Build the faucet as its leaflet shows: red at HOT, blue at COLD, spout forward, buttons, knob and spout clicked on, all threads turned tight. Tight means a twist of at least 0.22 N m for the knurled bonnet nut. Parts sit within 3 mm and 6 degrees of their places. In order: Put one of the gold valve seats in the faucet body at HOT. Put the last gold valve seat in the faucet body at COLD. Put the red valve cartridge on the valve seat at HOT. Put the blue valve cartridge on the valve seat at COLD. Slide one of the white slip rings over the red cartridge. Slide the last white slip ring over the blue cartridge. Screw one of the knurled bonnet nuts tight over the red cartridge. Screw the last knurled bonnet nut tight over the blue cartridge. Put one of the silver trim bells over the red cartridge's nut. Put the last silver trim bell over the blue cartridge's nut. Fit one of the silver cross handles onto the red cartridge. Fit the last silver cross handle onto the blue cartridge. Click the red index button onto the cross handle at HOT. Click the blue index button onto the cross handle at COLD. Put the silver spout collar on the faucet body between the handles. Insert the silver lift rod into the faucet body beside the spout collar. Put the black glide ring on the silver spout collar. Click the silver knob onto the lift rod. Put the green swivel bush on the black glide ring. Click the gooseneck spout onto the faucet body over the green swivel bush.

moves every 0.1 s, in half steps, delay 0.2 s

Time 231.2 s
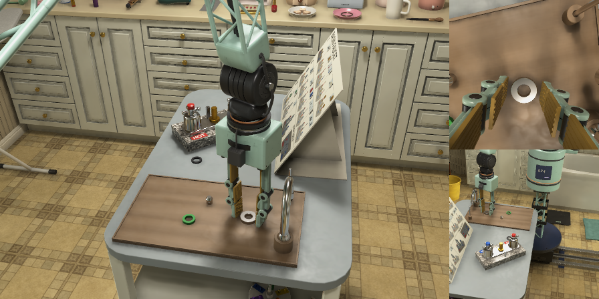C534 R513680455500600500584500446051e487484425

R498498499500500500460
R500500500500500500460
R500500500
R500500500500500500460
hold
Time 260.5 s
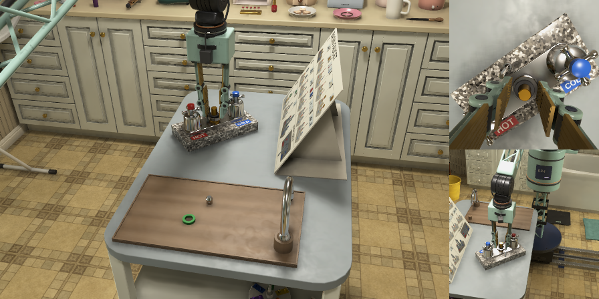C534 R491667557500600500597500475040e455520464

R500474500
R500446500
R500412496
R498404484497500501497
R499408458497500501497
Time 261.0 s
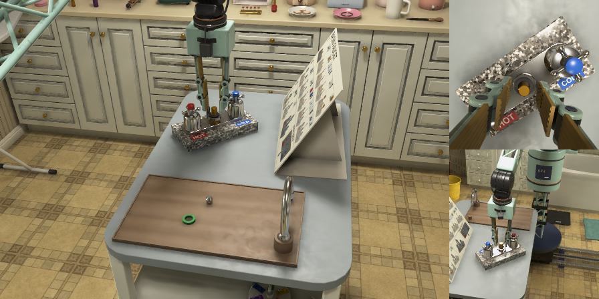C534 R492657556500600501597500475040e454513461

R499424428
R500460402
R500492391
R500520386
R498528385495500502496
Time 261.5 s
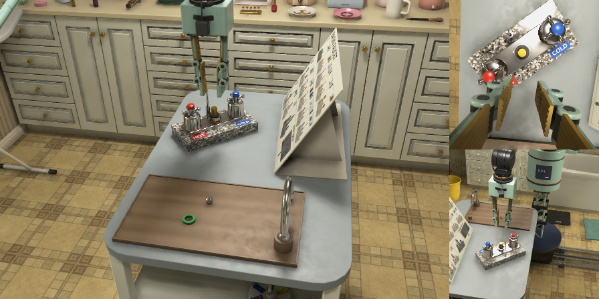C534 R491643538501600501597500475037e454489448

R497534387
R499536388
R499536388
R499536388
R499534388
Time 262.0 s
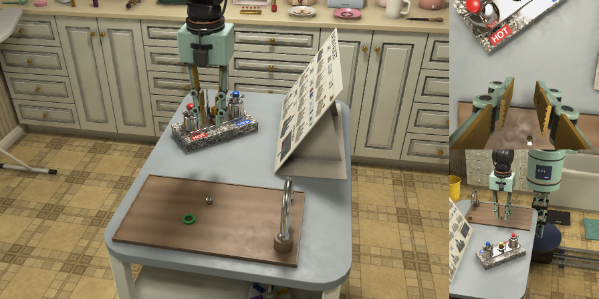C534 R490651509500600501597500475033e457477438

R499536388497500501497
R498534390
R499536393
R498540410
R499546432
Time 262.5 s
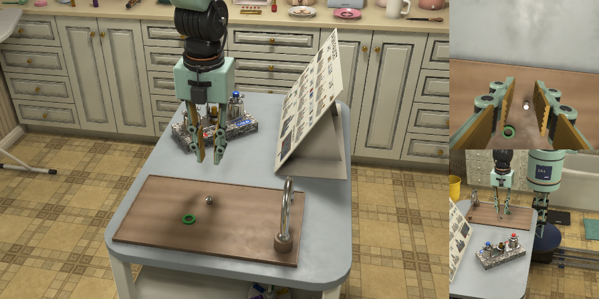C534 R490660480500600502597500475030e462471431

R499544462
R500536485
R499520497
R500506500
hold
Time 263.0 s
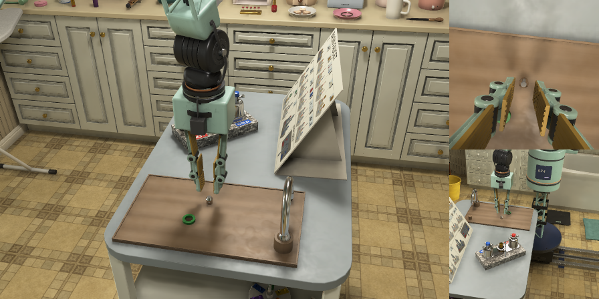C534 R490670471499600500597501475030e467476432

hold
R500516500
R498530499
R498542499
R500540500
